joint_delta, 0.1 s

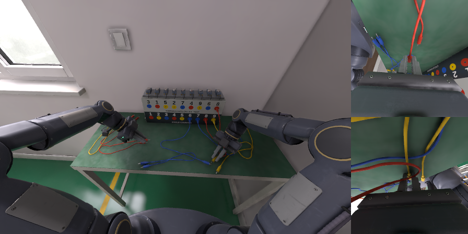R joints -5 22 -8 100 8 82 -136, 363 -170 816, -40 42 -82, -72 -69 0, 11. L joints 11 7 4 105 16 65 -96, 409 190 868, 8 -56 -82, 99 15 0, 11. Torso joints 313. Base. Camera 56 6 1335, 75 5 -66, 6 -100 0

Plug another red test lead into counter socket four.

R500500500500500499500490 L438464520557477350749489 B500500500
